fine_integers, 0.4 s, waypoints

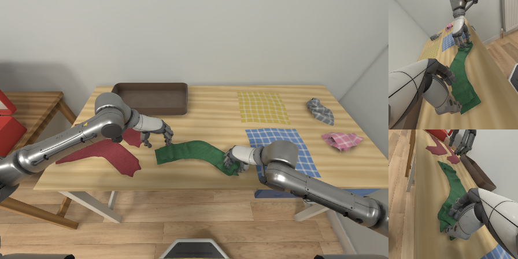R 451 -163 838, 4 4 -100, 61 79 6, 23, tips 15 28 134, 25 68 135, 6 68 135, -11 63 132. L 507 144 927, 0 1 -100, -29 96 1, 52, tips 13 -17 134, 25 -85 136, 7 -85 135, -12 -85 131. Base. Head 0 50. Camera 131 0 1467, 64 0 -77, 0 -100 0
45083,-16267,83772,10015,29524,788,2325,1489,2844,13448,2496,6813,13550,628,6764,13515,-1114,6315,13181,50692,14442,92673,4565,-31068,-106,5181,1305,-1678,13383,2521,-8482,13572,670,-8475,13548,-1167,-8512,13101,0,0,0,15,8740

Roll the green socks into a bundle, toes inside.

45025,-16395,83499,10068,29597,628,672,1649,3812,13450,2498,5938,13560,630,5992,13518,-1113,5486,13142,50768,14466,92614,4570,-31087,-114,5170,1291,-1609,13393,2529,-8403,13521,645,-8506,13487,-1173,-8467,13168,-13,-28,-3,20,8738
